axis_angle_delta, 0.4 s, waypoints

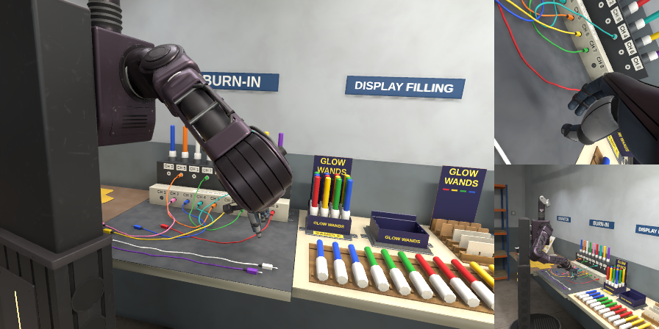R 293 -284 75, 19 -17 -97, 83 55 7, 20, tips 13 23 104, 20 56 105, 5 55 105, -8 34 56, -18 33 50. Base. Camera -379 -569 421, 88 43 -20, 45 -89 5

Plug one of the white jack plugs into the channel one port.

position: -4.9 -6.5 -2.1; rotation: 0.03 -0.01 -1.00 18.5; thumb: 0.0 0.0 0.0; index: 0.0 0.0 0.0; middle: 0.0 0.0 0.0; ring: 0.0 0.0 0.0; little: 0.1 0.0 -0.1
base: 0.0 0.0 0.0
